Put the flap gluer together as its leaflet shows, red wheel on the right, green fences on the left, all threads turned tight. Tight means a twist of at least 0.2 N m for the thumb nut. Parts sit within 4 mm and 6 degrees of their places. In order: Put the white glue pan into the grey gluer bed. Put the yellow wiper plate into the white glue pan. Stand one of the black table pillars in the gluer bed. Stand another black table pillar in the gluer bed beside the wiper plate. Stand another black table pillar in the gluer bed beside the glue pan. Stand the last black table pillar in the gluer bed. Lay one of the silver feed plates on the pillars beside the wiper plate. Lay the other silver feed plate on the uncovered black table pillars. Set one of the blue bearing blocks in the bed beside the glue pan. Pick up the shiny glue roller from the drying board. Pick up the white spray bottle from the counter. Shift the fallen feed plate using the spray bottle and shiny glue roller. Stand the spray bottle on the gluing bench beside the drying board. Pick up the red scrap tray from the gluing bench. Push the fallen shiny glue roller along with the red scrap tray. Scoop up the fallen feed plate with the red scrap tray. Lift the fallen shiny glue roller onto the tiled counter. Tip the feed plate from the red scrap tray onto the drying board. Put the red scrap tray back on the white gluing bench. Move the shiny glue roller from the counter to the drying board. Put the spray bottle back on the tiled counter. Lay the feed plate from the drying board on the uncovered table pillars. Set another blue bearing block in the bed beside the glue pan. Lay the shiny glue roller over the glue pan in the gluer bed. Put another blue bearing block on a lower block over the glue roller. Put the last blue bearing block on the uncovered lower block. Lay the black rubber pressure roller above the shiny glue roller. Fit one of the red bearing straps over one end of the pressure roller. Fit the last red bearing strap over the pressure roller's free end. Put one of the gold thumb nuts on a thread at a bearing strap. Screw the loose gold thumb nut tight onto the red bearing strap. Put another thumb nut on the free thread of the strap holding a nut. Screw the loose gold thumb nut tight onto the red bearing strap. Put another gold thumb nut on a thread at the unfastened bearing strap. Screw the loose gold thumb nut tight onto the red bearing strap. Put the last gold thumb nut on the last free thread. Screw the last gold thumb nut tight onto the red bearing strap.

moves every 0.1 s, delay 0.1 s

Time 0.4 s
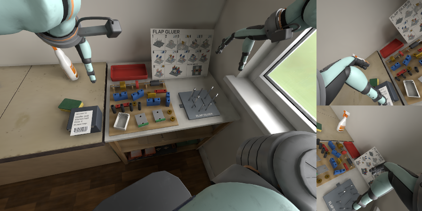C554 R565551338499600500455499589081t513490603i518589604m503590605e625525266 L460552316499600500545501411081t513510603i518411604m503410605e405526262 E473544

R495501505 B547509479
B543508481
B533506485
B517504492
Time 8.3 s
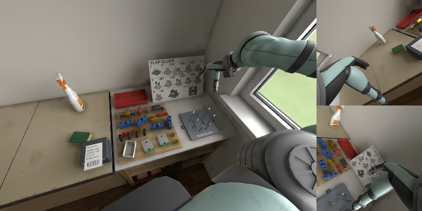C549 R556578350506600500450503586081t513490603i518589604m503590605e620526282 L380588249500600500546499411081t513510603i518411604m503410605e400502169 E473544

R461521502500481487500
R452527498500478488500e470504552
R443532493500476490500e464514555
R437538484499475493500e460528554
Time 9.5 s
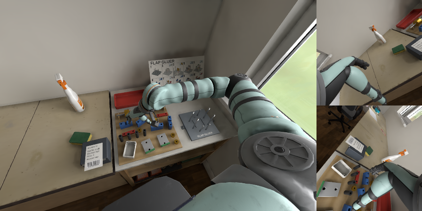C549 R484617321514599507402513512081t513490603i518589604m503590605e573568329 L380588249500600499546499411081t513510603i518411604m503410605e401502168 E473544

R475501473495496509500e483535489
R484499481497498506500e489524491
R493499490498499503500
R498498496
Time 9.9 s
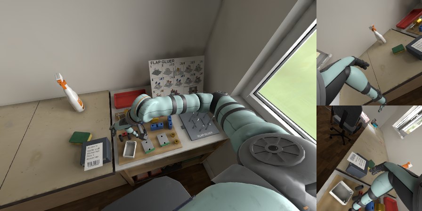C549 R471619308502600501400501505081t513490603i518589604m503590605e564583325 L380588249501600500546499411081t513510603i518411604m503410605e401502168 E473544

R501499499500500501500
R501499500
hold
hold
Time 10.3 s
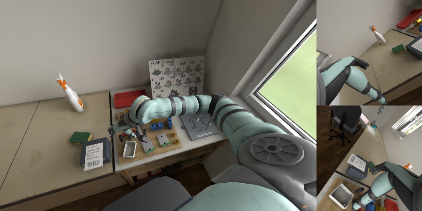C549 R470619307500600500400500505081t513490603i518589604m503590605e564584325 L380588249501600500546499411081t513510603i518411604m503410605e401502168 E473544

hold
R502498499
R502497499
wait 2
R502508499t500501500i500499500m500499500
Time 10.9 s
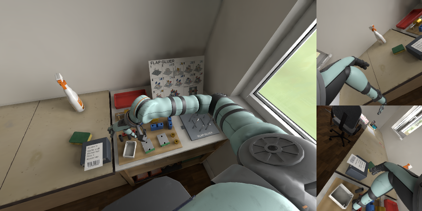C549 R470618307500600500400500505081t513490603i518589604m503590605e564584325 L380588249501600500546499411081t513510603i518411604m503410605e401502168 E473544

R502519499t500505501i500495501m500495500
R501532499t500504501i500495501
R501545500t500507501i500494501m500495500
R501550500m500495500
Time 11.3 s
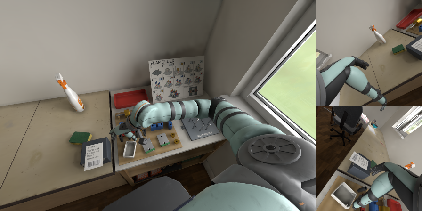C549 R470627307500600500400500505080t513493604i518585605m503586605e565589322 L380588249501600500546499411081t513510603i518411604m503410605e401502168 E473544

R502547500t500506501i500497501m500499500
R502535499t500516501i500490501m500495500
R501522499t500503500i500499500m500499500
R501512499t500510500i500494500m500495500
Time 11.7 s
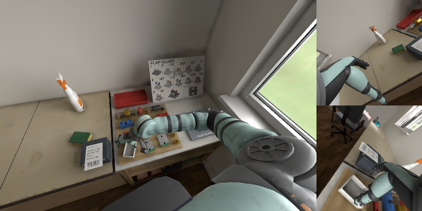C549 R470647307500600500400500504067t513501605i518579606m503582605e567599315 L380588249501600500546499411081t513510603i518411604m503410605e401502168 E473544

R501506500t500495499i500504499m500499500
Rt500493499i500503499m500501500
Rm500502500
hold
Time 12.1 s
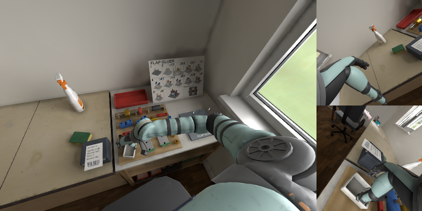C549 R470651307500600500400500505063t513504605i518578606m504579605e566600313 L380588249501600500546499411081t513510603i518411604m503410605e401502169 E473544

Ri500501500
hold
Rt500499500
R501500499
R503507499
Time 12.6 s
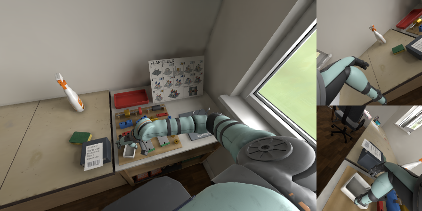C549 R470651307500600500400500505070t513498604i518581605m503581605e566600313 L380588249501600500546499411081t513510603i518411604m503410605e401502169 E473544

R504515500
R503516500
R502513499t500503500i500498500m500497500
R501507499t500506500i500495500m500495500
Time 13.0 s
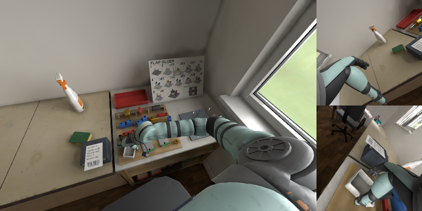C549 R471658307500600500400500505070t513498604i518580605m503581605e567602311 L380588249501600500546499411081t513510603i518411604m503410605e401502169 E473544

Rm500495500
R501499500t500505500i500495500m500495500
Rt500505500i500495500m500495500
Rt500505500i500495500m500495500
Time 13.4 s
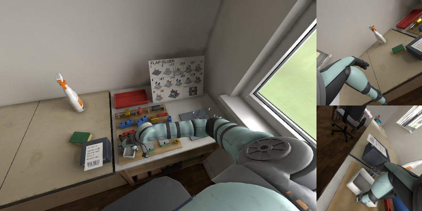C549 R471659307500600500400500505058t513504604i518575605m504575605e567603311 L380588249501600500546499411081t513510603i518411604m503410605e401502169 E473544

Rt500505500i500495500m500495500
Rt500501500i500499500m500499500
Rt500507500i500497500m500499500
Rt500514500i500493500m500497500
R501497499t501518498i500490499m500495499
R501490499i500489499m500494499
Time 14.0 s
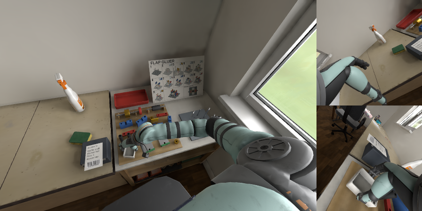C549 R471659307500600500400500505052t513507605i518572605m504572605e567603311 L380588249501600500546499411081t513510603i518411604m503410605e401502169 E473544

R502481500t501517498i499488499m500492499
R506469502m500493499
R514462506500499500500
R530465513500497500500
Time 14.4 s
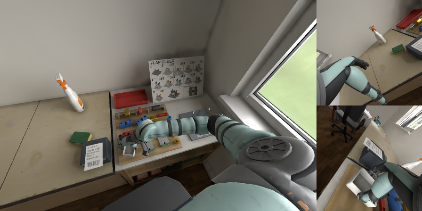C549 R472651308500600500400500505051t513508604i517571605m503572605e569600313 L380588249501600500546499411081t513510603i518411604m503410605e401502168 E473544

R545471519500496500500
R554478523499495500500
R557483524499495500500e549458497
R558486525500495500500e546458491
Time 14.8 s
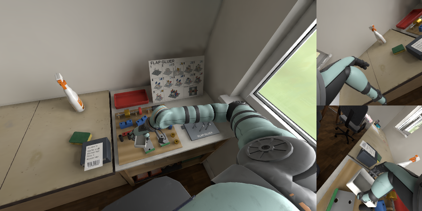C549 R490638315500600500400500499051t513508604i517571605m503572605e586584318 L380588249501600500546499411081t513510603i518411604m503410605e401502168 E473544

R558488525500495499500
R557489525500495499500
R557489525500495500500
R558489526500495500500
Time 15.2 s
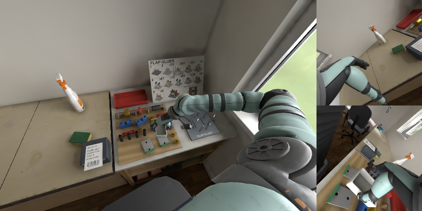C549 R514633326500600500400500491051t513508604i517571605m503572605e604565312 L380588249501600500546499411081t513510603i518411604m503410605e400502168 E473544

R558489526500495499500
R558489525500495499500
R557488524500494500500
R557489525500494500500
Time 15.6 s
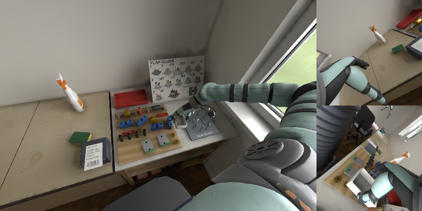C549 R540629338500600500401500484051t513508604i517571605m503572605e613551304 L380588249500600500546499411081t513510603i518411604m503410605e400502168 E473544

R557491525500495499500
R556496524500495499500
R553502522500495499500
R540513516500497499500
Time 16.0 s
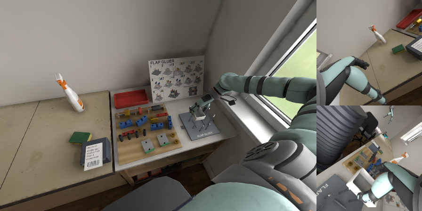C549 R565625349499600500403499475051t513508604i517571605m503572605e616547301 L380588249500600500546499411081t513510603i518411604m503410605e400502169 E473544

R524524509500498499500
R511528504e496529504
R503527500e497530500
R500526498e497529498
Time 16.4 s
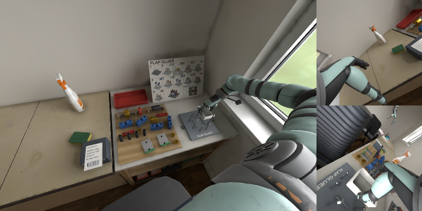C549 R577634354499600500404499471051t513508604i517571605m503572605e614557302 L380588249500600499546499411081t513510603i518411604m503410605e400502168 E473544

R500525498
R500525499
R499524499
R500522499
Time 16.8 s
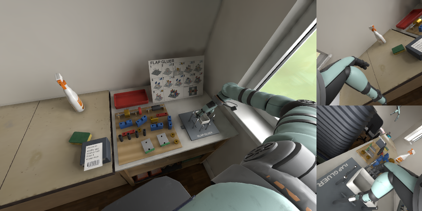C549 R577646354500600500404500472051t513508604i517571605m503572605e612568302 L380588249500600500546499411081t513510603i518411604m503410605e400502168 E473544

R500517499
R500508499
hold
hold
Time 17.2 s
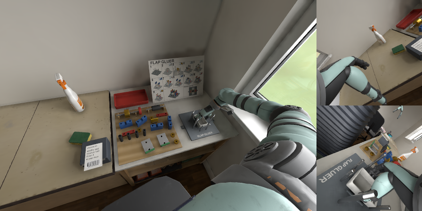C549 R577654354500600500404500472051t513508604i517571605m503572605e610574302 L380588249500600499546499411081t513510603i518411604m503410605e400502168 E473544

hold
Rt500517498i501489499
R499498499
hold
R499498499
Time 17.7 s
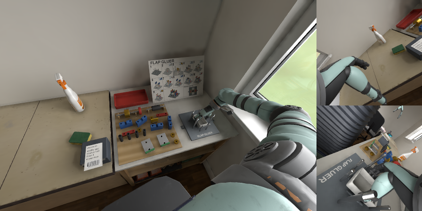C549 R577654354500600500404500472051t512508604i518571605m504572605e610574302 L380588249500600499546499411081t513510603i518411604m503410605e400502168 E473544

hold
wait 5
R500499498501501500500
R500501498503502501500
R500502498
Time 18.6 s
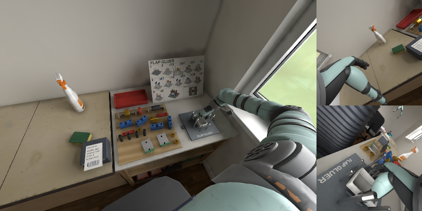C549 R577654354500600501404500472051t512508604i518571605m504572605e610574302 L380588249500600499546499411081t513510603i518411604m503410605e400502168 E473544

R500503498
R500503500
R499503500
R500504499
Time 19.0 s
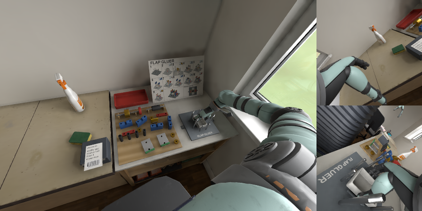C549 R577656354499600503404500473051t512508604i518571605m504572605e610575301 L380588249500600500546499411081t513510603i518411604m503410605e400502169 E473544

R500503499
R500501499t502517498i499489499
hold
hold
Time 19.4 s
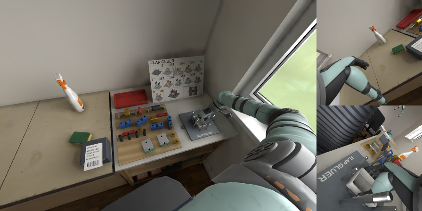C549 R577658354499600503404500473051t512508604i518571605m504572605e610577301 L380588249500600499546499411081t513510603i518411604m503410605e400502168 E473544

Rt501509500i500494500m500497500
R500499499t499500500i501500500m500500501
Rt500499500i500501500m500501500
Rt500499500i500502500m500502500
Rt500498500i500502500m500502499
Rt500498500i500503500m500503500
Rt500495500i500504500m500504500
Rt500496500m500503500
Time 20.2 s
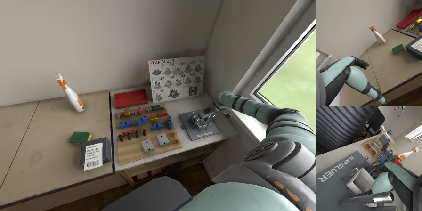C549 R577658354499600503404500473057t512505604i518574605m504575605e610577301 L380588249500600499546499411081t513510603i518411604m503410605e400502168 E473544

Rt500498500
hold
R500494499
R500486499
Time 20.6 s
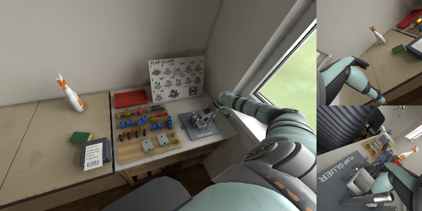C549 R577658354499600503404500473063t512502605i518577605m504577605e610577301 L380588249500600499546499411081t513510603i518411604m503410605e400502168 E473544

R500474499
R500462499
R500455499e511465499
R499453499e509464499
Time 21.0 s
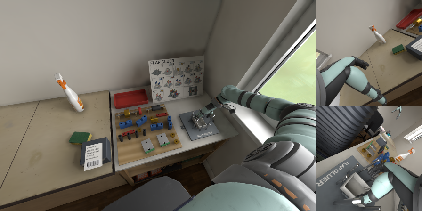C549 R577645354499600503404500473063t512502605i518577605m504577605e613569300 L380588249500600499546499411081t513510603i518411604m503410605e400502168 E473544

R490460499499506500500t500505500i500494500m500494500e507472496
R475472499499515500500t500511500i500488500m500489500
R460485500500524500500t500512500i500487500m500488500
R448498500500532500500t500511500i500488500m500488500
